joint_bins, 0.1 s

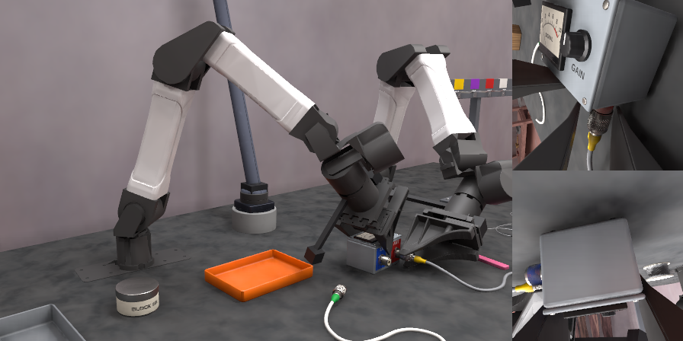R joints 45 18 111 19 53 -44, 304 55 840, -13 73 -67, -99 -17 0, 60. L joints 11 17 128 8 40 34, 352 91 827, 12 -81 -57, -11 56 -82, 30. Camera 873 -574 1141, -82 54 -20, 55 83 0

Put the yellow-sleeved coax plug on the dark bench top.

128 128 128 128 128 128 168 124 135 138 95 114 140 26
